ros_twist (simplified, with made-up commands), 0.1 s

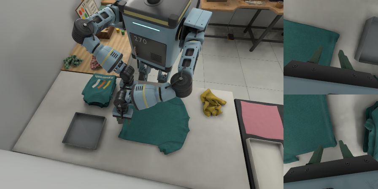R 357 8 921, 5 1 -100, 32 -95 1, 52. L 555 87 919, 25 7 -97, 33 -94 1, 52. Base. Camera 741 355 1741, -43 -28 -86, -50 87 -3

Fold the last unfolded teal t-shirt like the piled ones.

right_twist: {linear: {x: 0.042, y: -0.007, z: -0.123}, angular: {x: 0.00, y: 0.00, z: 0.00}}
right_gripper: {position: 0.052}
left_twist: {linear: {x: -0.009, y: -0.034, z: -0.119}, angular: {x: -0.06, y: 0.22, z: 0.00}}
left_gripper: {position: 0.052}
cmd_vel: {linear: {x: 0.000, y: 0.000}, angular: {z: 0.00}}
